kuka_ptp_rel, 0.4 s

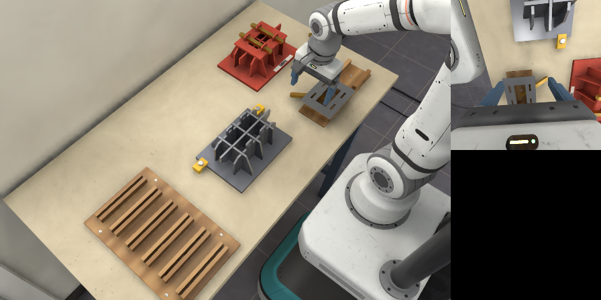R joints 18 -5 136 1 48 -108, 352 -94 114, 0 1 -100, 100 -1 0, 93. Torso joints 434. Camera 71 586 928, 35 -41 -85, -76 -64 0

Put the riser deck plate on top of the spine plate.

PTP_REL {A1 11.79, A2 4.17, A3 0.90, A4 0.18, A5 -5.06, A6 -11.93}
GRIP(110.0)
